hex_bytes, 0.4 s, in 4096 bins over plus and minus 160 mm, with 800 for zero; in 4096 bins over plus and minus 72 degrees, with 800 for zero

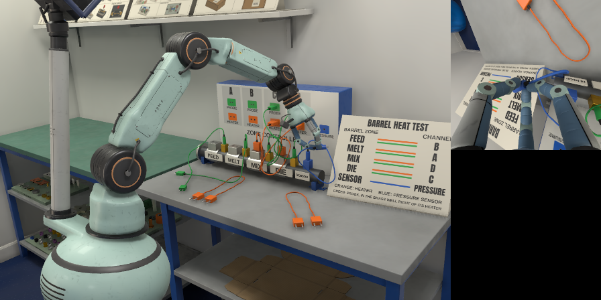R 268 447 1411, 42 88 -20, -22 31 92, 8, tips 0 -18 147, 7 6 144, -7 5 145. Base. Camera 1443, -2 30 95, 100 7 0

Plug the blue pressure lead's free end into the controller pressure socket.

621C256B37A873E4B1FFF80080080080B80280F7F17EE800800800800
